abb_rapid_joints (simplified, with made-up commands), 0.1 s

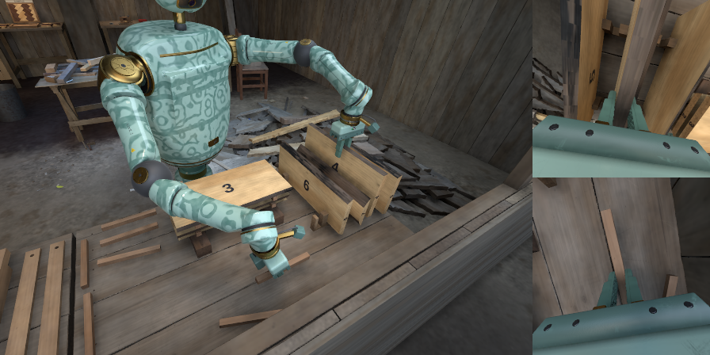R joints 57 28 -42 53 88 -92 -24, 613 -283 50, 15 25 -96, 87 -48 1, 15. L joints 103 16 -114 55 135 -91 -146, 611 163 191, 0 0 -100, -48 -88 0, 20. Torso joints 358. Base. Camera 780 -644 671, -40 68 -61, 85 53 3
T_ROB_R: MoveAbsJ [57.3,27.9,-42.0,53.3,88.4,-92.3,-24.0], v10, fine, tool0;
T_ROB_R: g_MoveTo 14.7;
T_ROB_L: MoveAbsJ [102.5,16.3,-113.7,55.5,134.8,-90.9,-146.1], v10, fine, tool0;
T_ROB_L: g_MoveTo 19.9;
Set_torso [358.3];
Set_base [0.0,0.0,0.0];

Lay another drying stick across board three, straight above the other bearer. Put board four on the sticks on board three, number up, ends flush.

T_ROB_R: MoveAbsJ [60.3,31.3,-41.8,61.6,94.7,-102.2,-15.1], v400, fine, tool0;
T_ROB_R: g_MoveTo 0.0;
T_ROB_L: MoveAbsJ [109.1,18.2,-112.3,58.4,140.5,-97.5,-143.1], v400, fine, tool0;
T_ROB_L: g_MoveTo 0.0;
Set_base [0.2,0.1,0.0];
